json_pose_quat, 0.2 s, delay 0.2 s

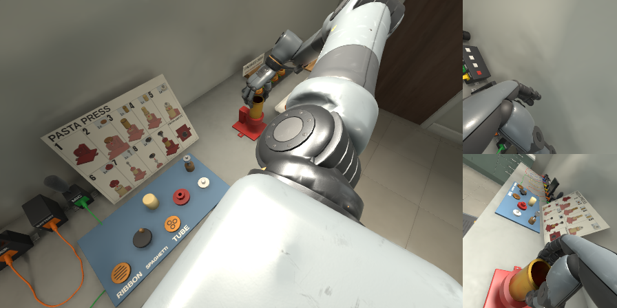R 349 -631 165, 0 0 -100, 50 87 1, 47, tips 16 14 124, 26 77 125, 6 76 124, -14 43 56. L 475 280 495, 49 -87 4, -82 -45 36, 96, tips 17 13 122, 29 -106 123, 6 -107 125, -18 -107 121. Base. Head -56 55. Camera 90 -60 678, 32 -47 -82, -83 -56 0
{"right": {"position": [0.349, -0.631, 0.165], "rotation": [0.002, 0.260, 0.966, 0.003], "gripper": 0.047, "thumb": [0.016, 0.014, 0.124], "index": [0.026, 0.077, 0.125], "middle": [0.006, 0.076, 0.124], "ring": [-0.014, 0.043, 0.056]}, "left": {"position": [0.475, 0.280, 0.495], "rotation": [0.470, 0.654, -0.233, 0.546], "gripper": 0.096, "thumb": [0.017, 0.013, 0.122], "index": [0.029, -0.106, 0.123], "middle": [0.006, -0.107, 0.125], "ring": [-0.018, -0.107, 0.121]}, "base": [0.000, 0.000, 0.000], "head": [-0.978, 0.964]}

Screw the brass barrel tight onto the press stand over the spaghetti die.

{"right": {"position": [0.348, -0.632, 0.166], "rotation": [0.005, 0.639, 0.769, 0.002], "gripper": 0.031, "thumb": [0.017, 0.031, 0.121], "index": [0.026, 0.069, 0.124], "middle": [0.006, 0.068, 0.122], "ring": [-0.013, 0.043, 0.057]}, "left": {"position": [0.475, 0.281, 0.495]}, "head": [-0.976, 0.963]}
